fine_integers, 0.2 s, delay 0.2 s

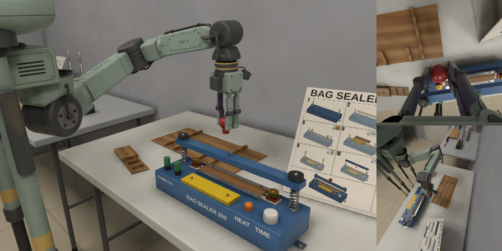R 623 -254 176, 0 0 -100, -18 -98 0, 37. Base. Camera -24 -796 462, 64 70 -33, 73 -68 -4
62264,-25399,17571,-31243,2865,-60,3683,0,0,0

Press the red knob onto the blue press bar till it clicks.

55351,-32090,20373,-31262,2744,-48,2775,-13,0,0
